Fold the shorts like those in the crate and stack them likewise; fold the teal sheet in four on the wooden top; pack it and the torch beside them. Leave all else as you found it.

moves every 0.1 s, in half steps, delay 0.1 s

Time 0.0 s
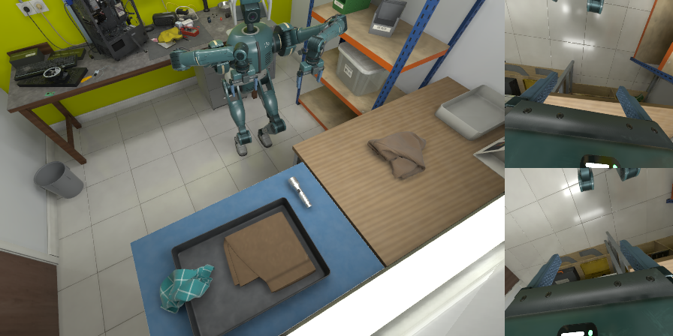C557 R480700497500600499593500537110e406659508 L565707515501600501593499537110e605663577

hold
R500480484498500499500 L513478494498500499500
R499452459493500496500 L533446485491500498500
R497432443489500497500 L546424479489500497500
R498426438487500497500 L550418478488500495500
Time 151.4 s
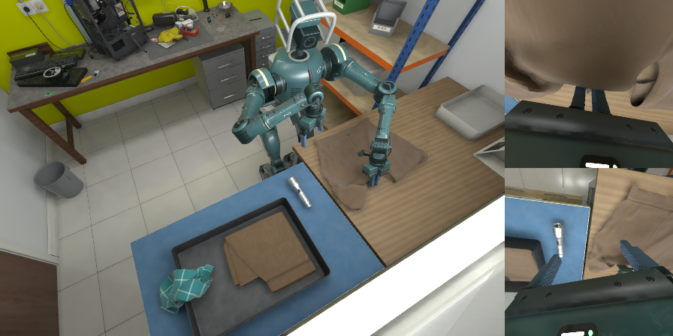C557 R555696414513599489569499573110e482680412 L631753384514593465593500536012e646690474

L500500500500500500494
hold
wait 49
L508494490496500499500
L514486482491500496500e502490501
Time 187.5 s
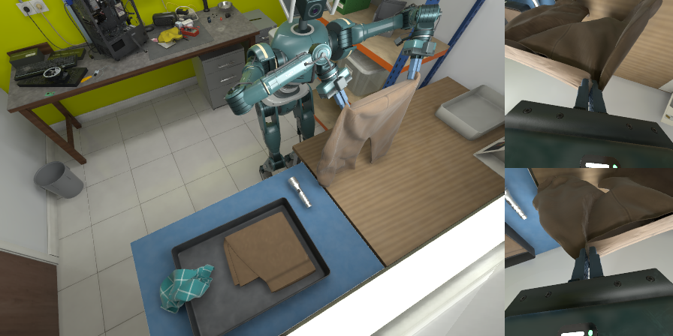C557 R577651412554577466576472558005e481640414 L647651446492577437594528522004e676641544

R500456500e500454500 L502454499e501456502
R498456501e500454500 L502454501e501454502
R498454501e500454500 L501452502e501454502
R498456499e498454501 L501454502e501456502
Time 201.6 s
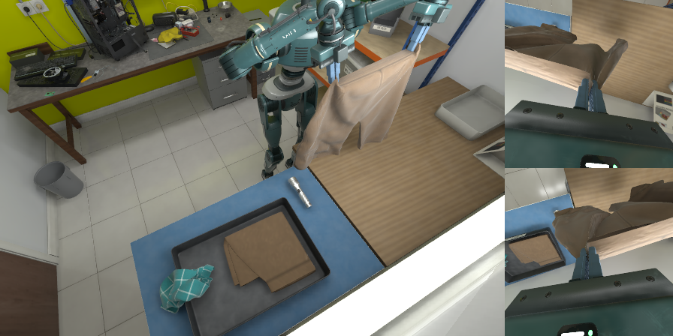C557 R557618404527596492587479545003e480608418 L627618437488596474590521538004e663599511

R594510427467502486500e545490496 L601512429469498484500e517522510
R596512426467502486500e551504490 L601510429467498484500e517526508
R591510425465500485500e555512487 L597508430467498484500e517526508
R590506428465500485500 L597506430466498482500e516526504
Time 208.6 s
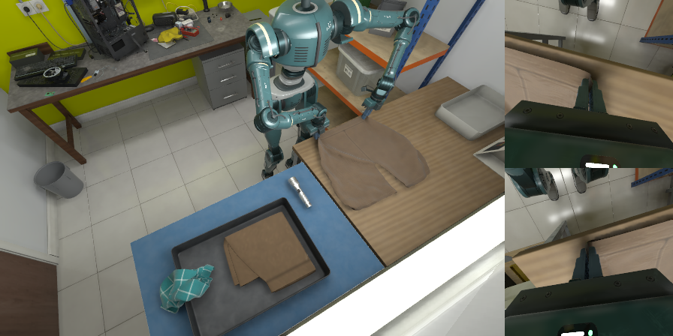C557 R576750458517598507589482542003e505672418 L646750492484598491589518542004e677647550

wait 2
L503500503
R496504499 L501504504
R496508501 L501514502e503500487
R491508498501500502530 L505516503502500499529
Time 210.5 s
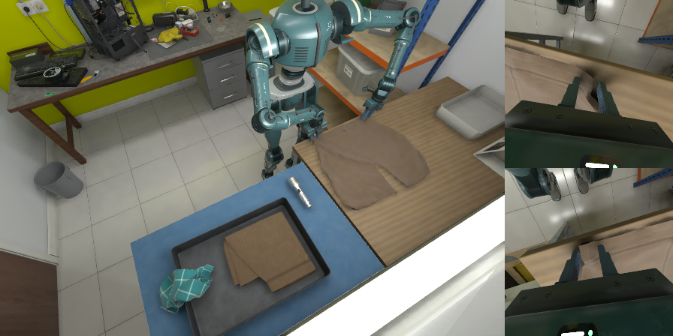C557 R573751457516598507589483542033e502673418 L649752494484598492589518542033e677647550

hold
R494474500500500500511e495482491 L505472503500500500511
R489448497500500500522e489468484 L512444505500500500522
R488438495e485464483 L514432506
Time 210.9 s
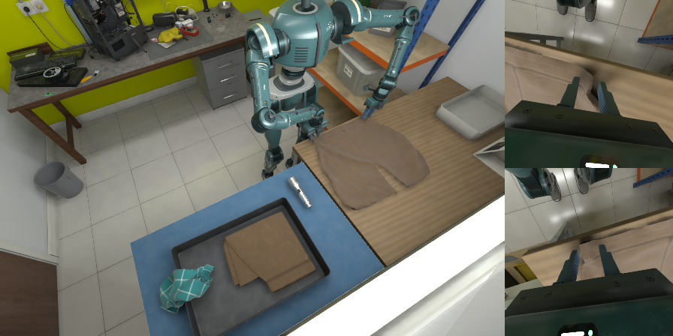C557 R573747457516598508589483542042e502671417 L650748494484598492589518542039e677646551

R488440493498498501513e486466485 L511432503500500500518
R490446486496494501500e488464487 L506422486501500498500
R490452478494492502504 L500412469500500494507
R490456472492490502500 L497406459500500494500
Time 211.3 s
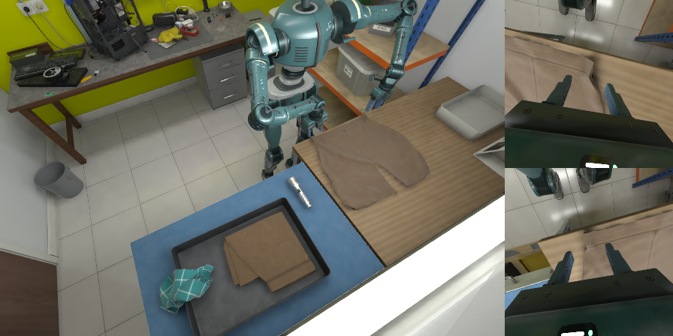C557 R570735455515599506588484544063e499664414 L652732492486599492589516543066e675642560

R490456472492488502504 L497406457500500494507
R493456473495488504500 L497406457500500494500
R493456473494488502504 L497406457500500494507
R490456472492488502500 L497406457500500494500
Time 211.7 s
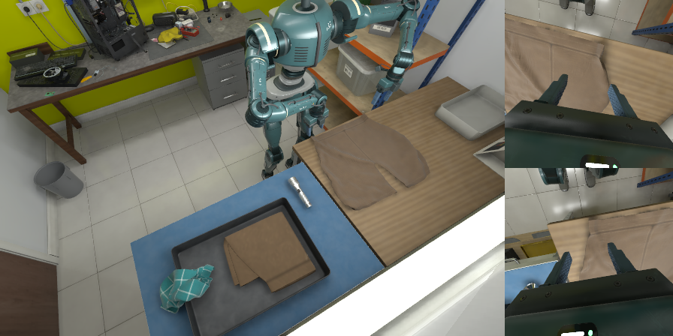C557 R568725449513599502584487552071e497656412 L651711483491599492590512543080e676639558

R490456472492488502504 L497408457500500494507
R491456474492488502500 L497406457500500494500
R493456473492488502504e488460495 L497406457500500494507e506468453
R492456471492488502500e491458496 L497406457500500494500
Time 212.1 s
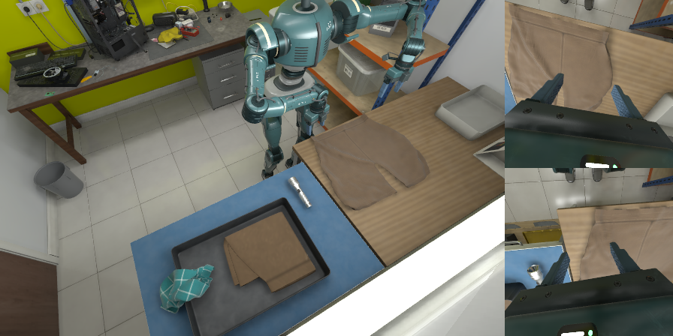C557 R566716443512599498579492560079e494649411 L650691474496600492590507543094e677636550

R490456472493488504504 L499406457498500494507
R491456474495488504500 L497406457498500494500
R491454474494488502505 L497406457500500494506
R493454473492488502500 L497408457500500494500
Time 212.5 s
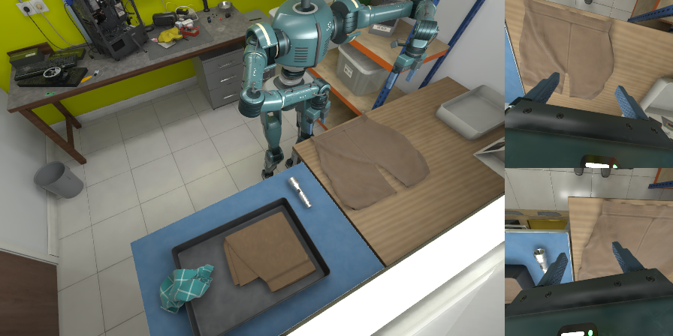C557 R564706437510599494574497568088e491641410 L650671464500600492590503543108e678628540

R493460473492490502500 L498414461501500496500e489454451
R495476483496494501500 L498446476
R496492495 L500482492499500498500
hold
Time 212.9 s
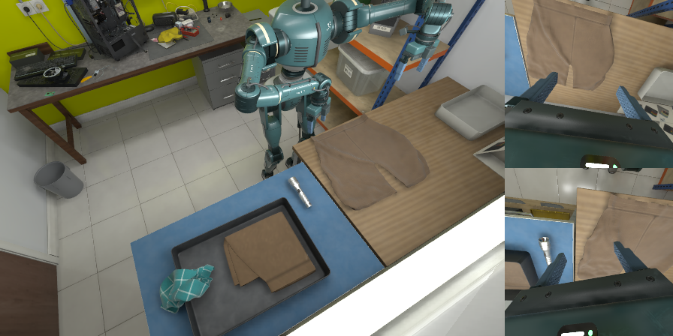C557 R563699433510599490569500572089e488636410 L649656458503600492590501543110e676619530

hold
hold
hold
B500502500
B500509500
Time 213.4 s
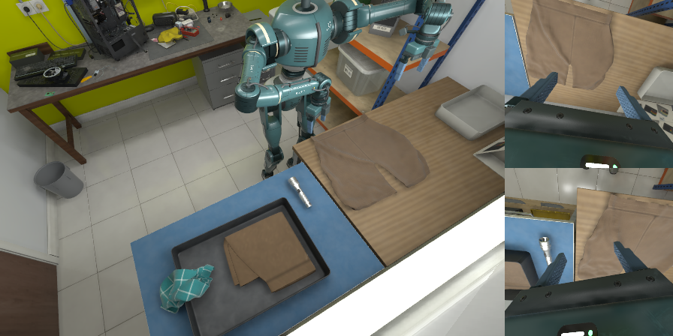C557 R563699433510599490569500572089e487636410 L650656458504600492590500543110e676619530

B500518500
B500524500
B500525500
B500521500
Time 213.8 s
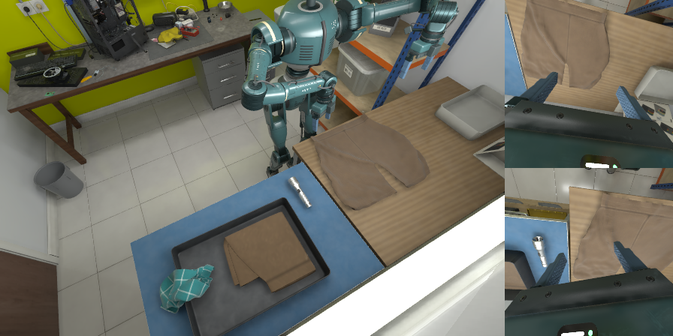C557 R570699436510599490569500572089e493636413 L657656461504600492590500543110e682619532

B500513500
hold
hold
hold
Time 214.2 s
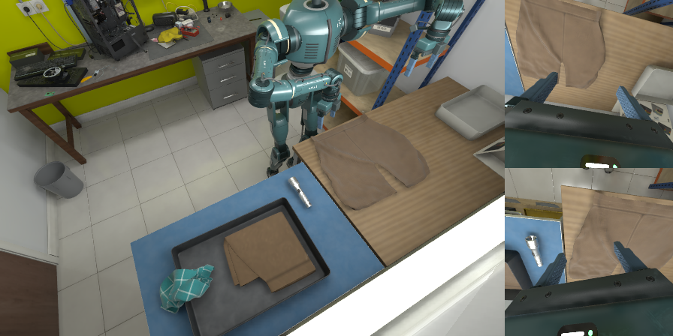C557 R574699439510599490569500572089e499636416 L661656463503600492590500543110e687619535

hold
hold
hold
hold
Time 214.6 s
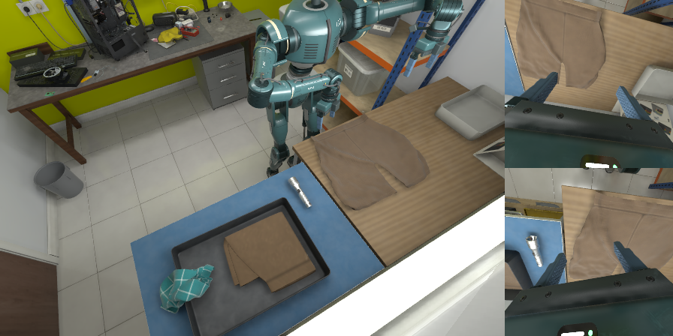C557 R574699438510599490569500572089e499636416 L661656463504600492590500543110e687619535

hold
R500504500 L500504500
R500514500e500514500 L500514500e500514500
R500528500e500528500 L500528500e500530500
R500540500e500540500 L500540500e500540500
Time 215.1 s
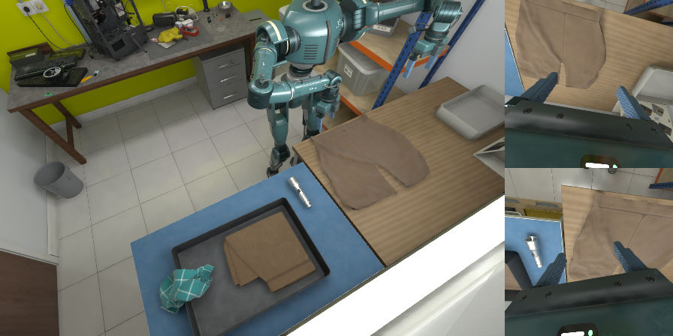C557 R574701438510599490569500572089e499637416 L661659463504600492590500543110e687621535

R500548500e500546500 L500548500e501544502
R500552500e500548500 L500552500e501546502
R500550500e500548500 L500550500e500548500
R500548500e500548500 L500548500e500548500
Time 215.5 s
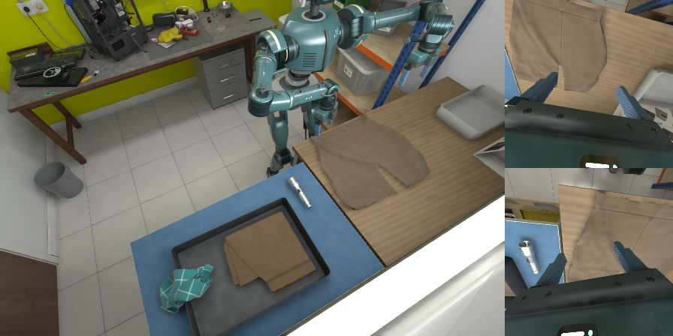C557 R574712438510599490569500572089e499646416 L661669463504600492590500543110e687630535

R500544500e500546500 L500544500e500546500
R500546500e500546500 L500546500e500546500
R500544500e500544500 L500544500e500544500
R500544500e500544500 L500542500e500542500
